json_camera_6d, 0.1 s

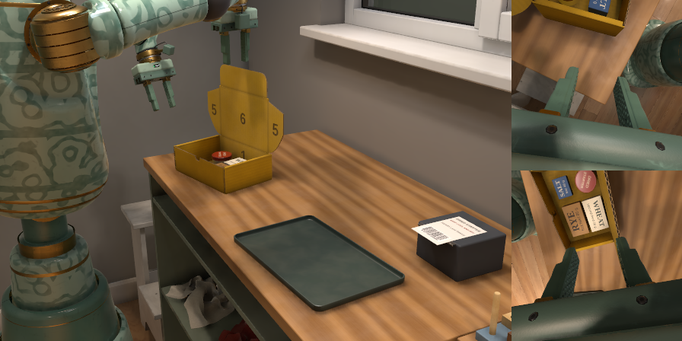R -51 -286 1598, 2 93 37, 81 -23 54, 45. L -258 -184 1764, 29 96 1, -77 24 -59, 43. Base. Camera 605, -3 -94 -35
{"right": {"position": [-0.051, -0.286, 1.598], "rotation": [-0.585, -0.287, 0.758, 0.811, -0.231, 0.538], "gripper": 0.045}, "left": {"position": [-0.258, -0.184, 1.764], "rotation": [0.567, -0.163, -0.807, -0.770, 0.243, -0.590], "gripper": 0.043}, "base": [0.000, 0.000, 0.000]}

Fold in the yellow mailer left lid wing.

{"right": {"position": [-0.048, -0.290, 1.601], "rotation": [-0.620, -0.274, 0.735, 0.785, -0.235, 0.574], "gripper": 0.045}, "left": {"position": [-0.258, -0.184, 1.764], "rotation": [0.567, -0.164, -0.807, -0.770, 0.243, -0.590], "gripper": 0.043}, "base": [0.000, 0.000, 0.000]}
